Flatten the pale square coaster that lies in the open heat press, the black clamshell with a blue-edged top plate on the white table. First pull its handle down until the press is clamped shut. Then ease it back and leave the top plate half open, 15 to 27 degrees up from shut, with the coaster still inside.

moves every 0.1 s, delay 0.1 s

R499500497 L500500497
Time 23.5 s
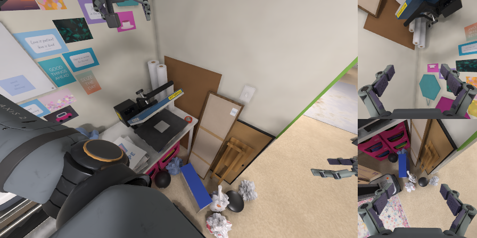C547 R638620291475587543592507538106e596601213 L459517368499563578401508492106e400519281

L500500498
L500500501501498497500
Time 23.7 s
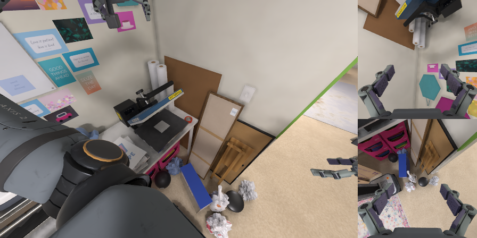C547 R638620291475587543592507538106e596601213 L459517368499563578401508492106e400519281

R500500497 L499502507501496493500
L498505515502492487500
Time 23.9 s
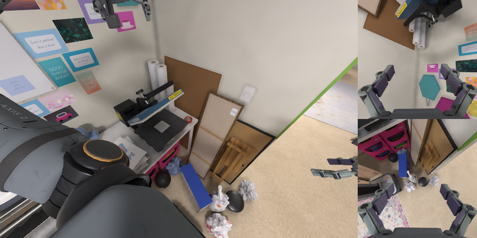C547 R638620291475587543592507538106e596601213 L459517369499563578401510490106e400520282

L497509524502488482500
L497515533502484476500
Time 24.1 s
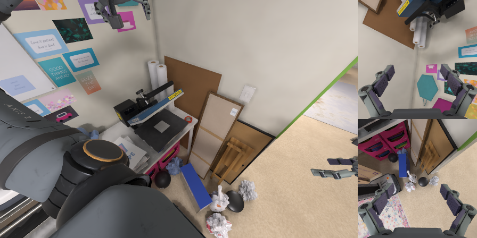C547 R638620291475587543592507538106e596601213 L459518373500562578403518486106e400523286

L496521540501480470500
R500501498 L496530545500476465500
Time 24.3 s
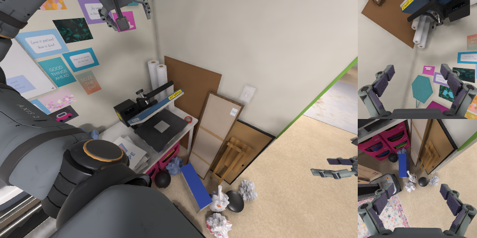C547 R638620291475587543592507538106e596601213 L458520378502561579408532477106e400528292

L497539549499471461500
L498549551498467459500
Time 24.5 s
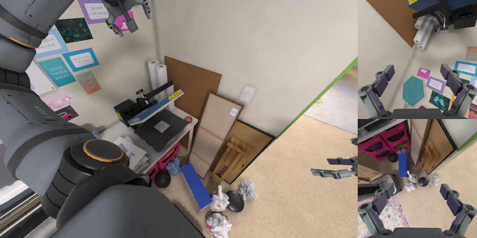C547 R638620291476587543592507538106e596601213 L458525386503561579420549466106e402537300

L501560552497464457500e528560548
L504570550496462457500e530563541
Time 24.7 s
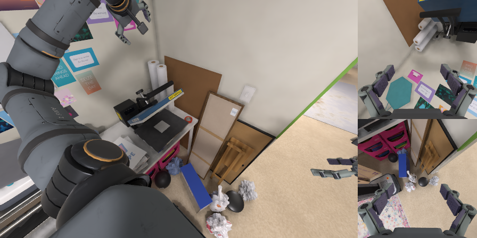C547 R638620291476587543592507538106e596601212 L458532395503562578440563452106e406545306

L508579546495461456500e533564535
L511586540495460458500e537567530
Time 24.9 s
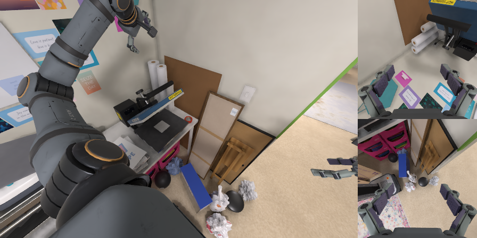C547 R638620291476587543592507538106e596601212 L460542403502564577466573440106e409553311

L516590533494460460500e544575527
L521591525494462463500e553578524
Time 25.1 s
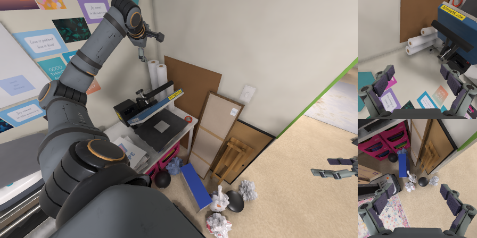C547 R638620291476587543592507538106e596601212 L462555410500566575496575434106e414561315

L525589517493464466500
L529585510493466471500
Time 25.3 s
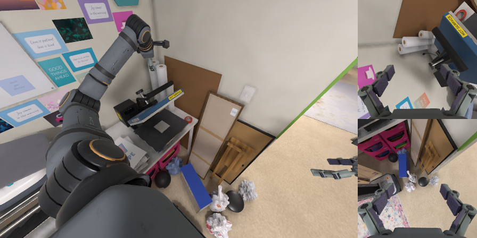C547 R638620291476587543592507538106e596601212 L466569414499569572522571433106e420571318

L530576504493470475500
L528566499494474480500
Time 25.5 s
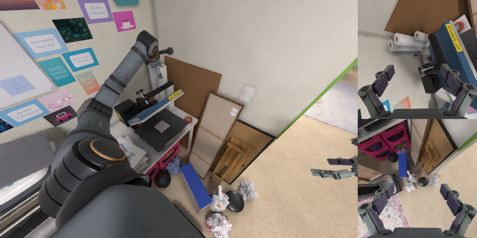C547 R638620291476587543592507538106e596601212 L470581416497572569543563436106e427581319

L524553495495479485500
L518540494497484489500
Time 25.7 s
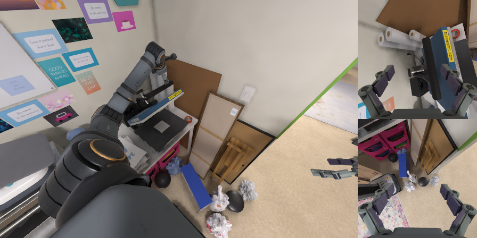C547 R638620291476587543592507538106e596601212 L474591416496575566556557440106e432587319

L512526494498489493500
hold
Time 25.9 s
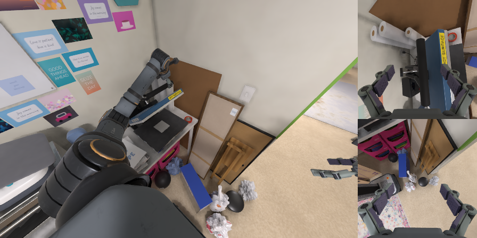C547 R638620291476587543592507538106e596601212 L477596415494576565563553443106e436591318

hold
hold
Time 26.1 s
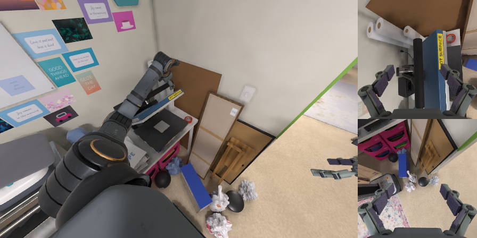C547 R638620291475587543592507538106e596601212 L478597415494576564565552445106e437592318

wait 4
L497499496
L497499495
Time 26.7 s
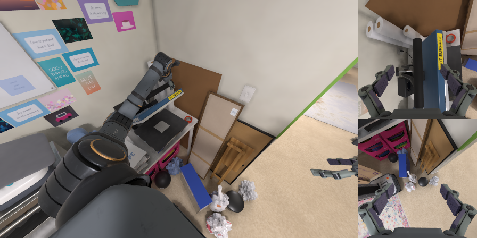C547 R638620291475587543592507538106e596601212 L478597415494576564565552445106e437592318

hold
hold
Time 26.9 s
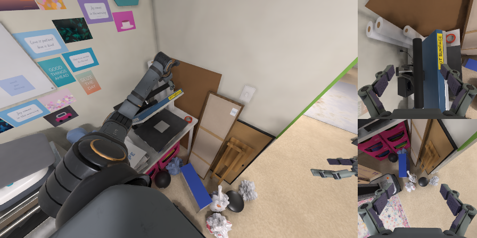C547 R638620291475587543592507538106e596601212 L478597415494576564565552445106e437592318

hold
hold
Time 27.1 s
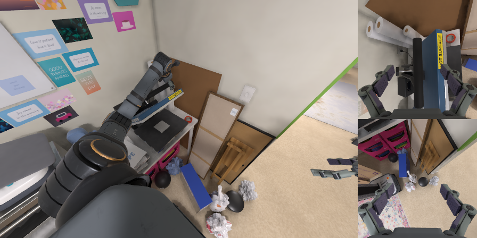C547 R638620291475587543592507538106e596601212 L478597415494576564565552445106e437592318

L497506502500499499464
L497514508
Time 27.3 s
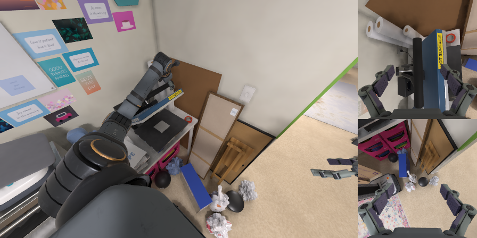C547 R638620291475587543592507538106e596601212 L478597415494576564565552445106e437592318

L496523516
L496529521
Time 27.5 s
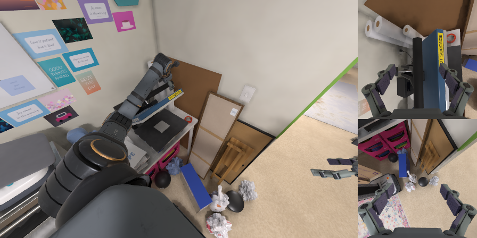C547 R638620291475587543592507538106e596601212 L477600417494577564566551445090e438593318

L496531522
L496529520
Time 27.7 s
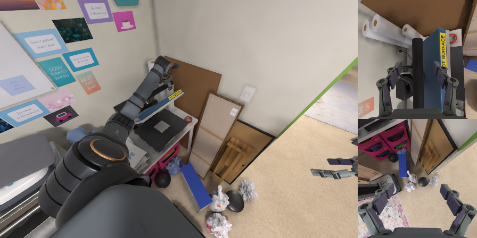C547 R638620291476587543592507538106e596601212 L477605421494577564566551445070e440594318

L497525516
L497519512
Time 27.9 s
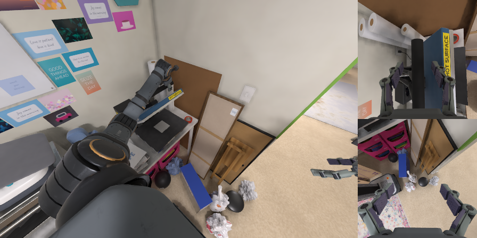C547 R638620291475587543592507538106e596601212 L476610424494577564566551445070e442595318

L498512507
L498506502501500500500
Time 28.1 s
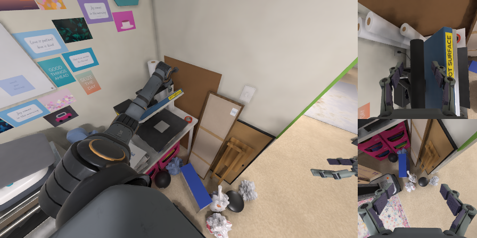C547 R638620291475587543592507538106e596601212 L476612426494577564566551445070e444595318

hold
hold
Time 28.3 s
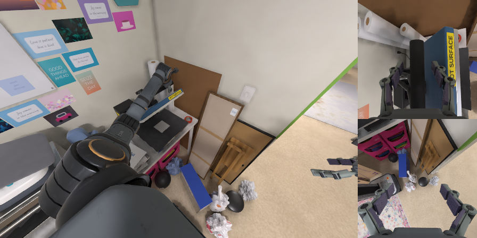C547 R638620291475587543592507538106e596601212 L476613427494577564566551445070e444595318

hold
hold
L498499498501500500460
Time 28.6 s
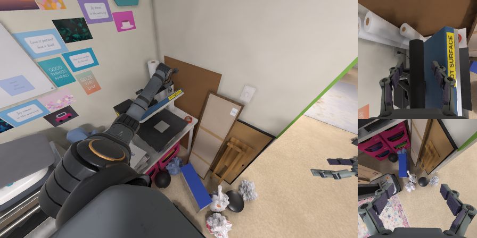C547 R638620291475587543592507538106e596601212 L476613427494577564566551445070e444595318

L498499498500500500460
L498499497500500500460
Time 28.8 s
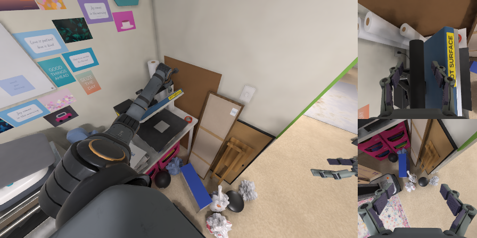C547 R638620291475587543592507538106e596601212 L476613427494576564565551445062e444595318

L499499497500500500460
L499499497500500500460
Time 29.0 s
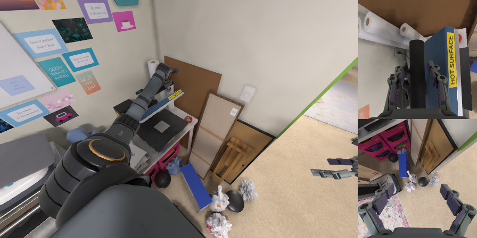C547 R638620291475587543592507538106e596601212 L476613427494577564565551444036e444595318

L498499497501499500464
hold
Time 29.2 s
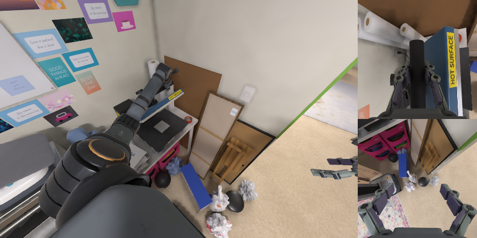C547 R638620291475587543592507538106e596601212 L476613427494577564565551444031e444595318

hold
L502502494501500501500
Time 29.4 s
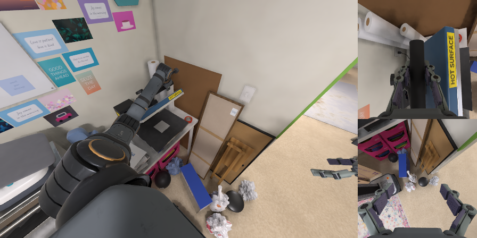C547 R638620291475587543592507538106e596601212 L476613427494576564565552445030e444596318

L508508490503500503500
L516519483506500506500
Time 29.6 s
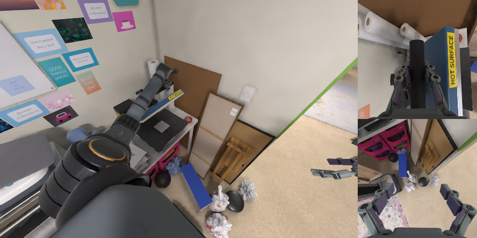C547 R638620291475587543592507538106e596601212 L477613426493576565565552445030e445596318

L524530476509500510500
L530540472511500512500
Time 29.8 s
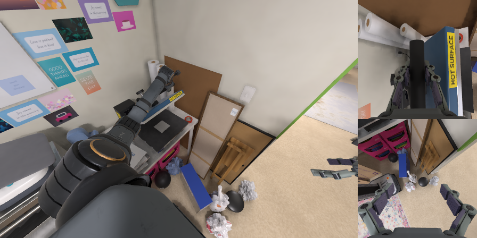C547 R638620291476587543592507538106e597601212 L480617424490573568563558447031e446600315

L533547469512500514500
L533552469512500515500
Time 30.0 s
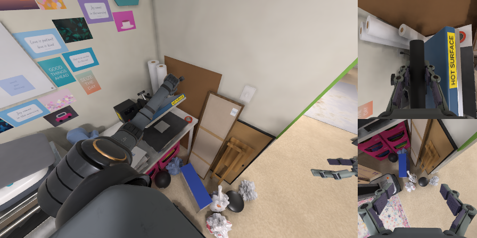C547 R638620291475587543592507538106e596601212 L484623420485567572558565452030e449607311

L532556470512500515500
L530559472512500515500
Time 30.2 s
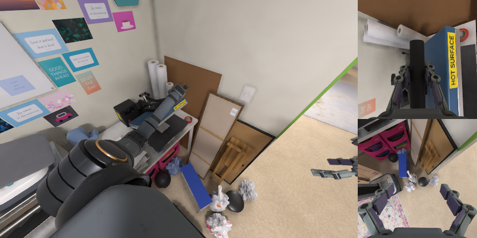C547 R638620291475587543592507538106e596601212 L489630416479560577552573456030e454613305

L528562474512500515500
L525563476512500515500
